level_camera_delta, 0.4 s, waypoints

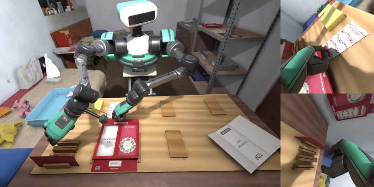R -332 421 293, -53 81 26, -42 1 -91, 15, tips 15 26 124, 15 68 125, 6 43 74, -10 41 66, -21 39 59. L -109 516 457, 3 100 -6, 100 -3 0, 0, tips 33 -78 94, 28 -110 121, 5 -41 64, -10 -38 59, -22 -37 55. Base. Camera 542, -3 60 80, 100 5 0

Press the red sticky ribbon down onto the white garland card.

R485507444488454515500t500500500i499500500m500500500r500500499l501500500 L481490500500500499500t500500500i501501500m500500500r500500500l500500500 B500500500
